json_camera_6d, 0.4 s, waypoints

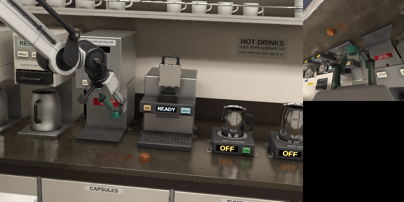R -120 22 1364, 27 64 72, -87 -15 46, 41. Camera 534, 4 -97 -24
{"arm": {"position": [-0.120, 0.022, 1.364], "rotation": [-0.403, 0.755, -0.517, -0.875, -0.153, 0.460], "gripper": 0.041}}

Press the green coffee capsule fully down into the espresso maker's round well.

{"arm": {"position": [0.014, -0.068, 1.413], "rotation": [-0.390, 0.762, -0.517, -0.881, -0.146, 0.450], "gripper": 0.037}}
